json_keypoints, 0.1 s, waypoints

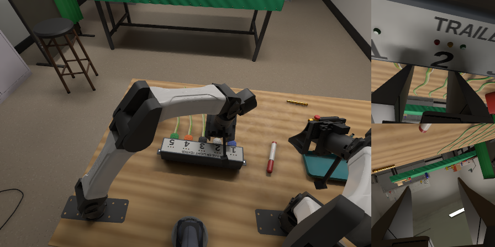R 283 -343 925, 83 32 -46, -29 95 15, 75. L 324 -87 833, 37 -2 -93, 8 100 2, 53. Camera -85 5 1439, 62 4 -78, 7 -100 0
{"right": {"points": [183.9, -382.3, 979.3, 297.0, -388.2, 917.4, 269.8, -298.4, 931.8]}, "left": {"points": [279.9, -84.8, 944.3, 327.3, -50.3, 833.4, 321.5, -123.0, 832.3]}}

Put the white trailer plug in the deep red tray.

{"left": {"points": [279.6, -84.6, 944.1, 326.1, -66.2, 833.1, 322.8, -107.1, 832.5]}}
